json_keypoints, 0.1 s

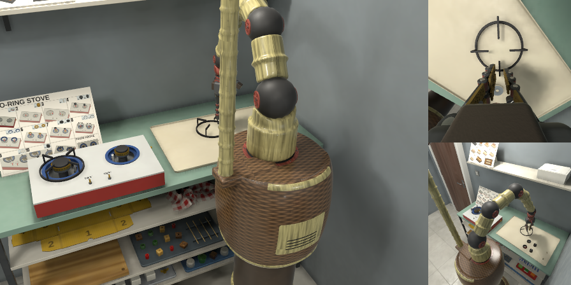R 634 -103 97, -1 0 -100, 71 -70 -1, 20. Base. Camera -943 639 1079, 76 -34 -55, -40 -92 1
{"arm": {"points": [634.9, -103.0, 217.3, 619.8, -88.9, 97.4, 648.2, -117.0, 97.2]}, "base": [0.0, 0.0, 0.000]}

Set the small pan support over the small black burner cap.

{"arm": {"points": [634.3, -102.9, 199.8, 619.2, -88.7, 79.9, 647.6, -116.9, 79.7]}, "base": [0.1, 0.1, 0.000]}
